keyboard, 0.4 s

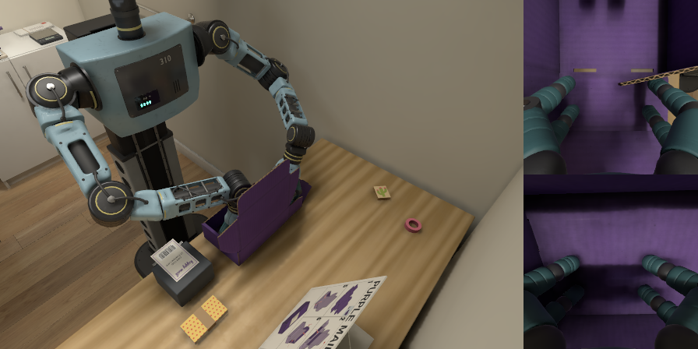R -67 858 599, 0 100 0, 68 0 74, 60, tips 19 -38 120, 19 38 120, -19 38 120, -19 -38 120. L 54 830 735, -29 90 -31, -74 -1 67, 76, tips 18 47 131, 19 -45 131, -19 -46 131, -19 46 131. Base. Camera 865, 0 70 71, 100 0 0

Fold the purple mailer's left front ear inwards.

R> x1 thumb 0 -2 0 L> a23 r3 s24 x2 thumb 0 -1 1
